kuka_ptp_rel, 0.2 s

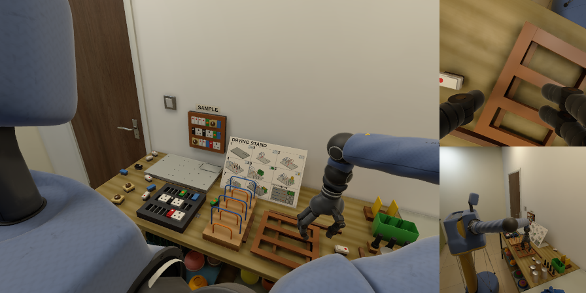R joints 124 57 -131 119 -72 11 35, 634 -398 111, -3 2 -100, -37 93 3, 69, tips 0 -47 176, 15 45 178, -15 45 178. Torso joints 690. Base. Camera -19 -268 738, 82 34 -45, 39 -92 2

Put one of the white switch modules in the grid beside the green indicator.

PTP_REL {A1 -0.91, A2 2.52, A3 -0.75, A4 -4.06, A5 -0.39, A6 -0.90, A7 -0.74}
GRIP(69.0)
